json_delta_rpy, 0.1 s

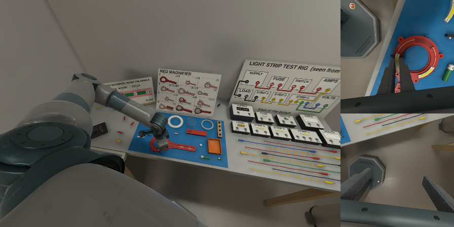R 449 -426 430, 0 0 -100, 0 -100 0, 128. L 376 274 25, 0 0 -100, 60 80 0, 10. Base. Head 33 50. Camera 119 42 756, 54 35 -77, 55 -84 0

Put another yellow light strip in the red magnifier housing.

{"left": {"position": {"x": -0.2, "y": 0.0, "z": -2.0}, "grip": 0.06}}
